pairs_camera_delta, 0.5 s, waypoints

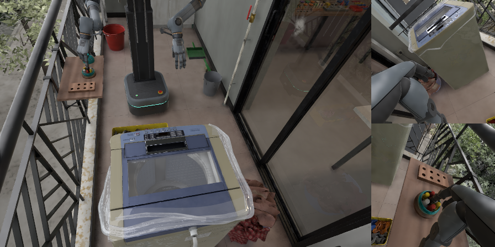R -620 -407 1408, -6 56 83, -24 80 -55, 71, tips 16 -13 122, 29 105 124, 6 44 75, -13 40 66. L -59 -395 1380, -9 63 77, -29 -76 59, 96, tips 17 13 122, 29 -106 123, 6 -107 125, -18 -107 121. Base. Camera 1770, 9 -63 -77

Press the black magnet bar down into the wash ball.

R: position x=-2 y=+7 z=+12 rotation rx=+1.4 ry=+0.2 rz=+0.1 grip=-1 thumb thumb_x=+0 thumb_y=+0 thumb_z=+0 index index_x=+0 index_y=-1 index_z=+0 middle middle_x=+0 middle_y=+0 middle_z=+0 ring ring_x=+0 ring_y=+0 ring_z=-1 | L: position x=-1 y=+2 z=+0 rotation rx=+0.1 ry=+0.1 rz=+0.0 | base forward=+0 left=+0 turn_left=+0.0
